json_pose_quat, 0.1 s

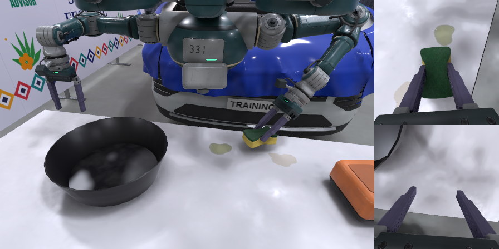R 224 -440 860, 4 0 -100, 2 -100 0, 80. L 191 203 806, 29 -59 -75, -90 -44 0, 39. Camera 825 80 1221, -83 -15 -53, -18 98 0
{"right": {"position": [0.224, -0.440, 0.860], "rotation": [0.001, 1.000, 0.012, 0.018], "gripper": 0.080}, "left": {"position": [0.191, 0.203, 0.806], "rotation": [0.186, 0.793, -0.498, 0.299], "gripper": 0.039}}

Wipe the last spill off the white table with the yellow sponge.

{"left": {"position": [0.185, 0.180, 0.806], "rotation": [0.212, 0.746, -0.565, 0.282], "gripper": 0.038}}
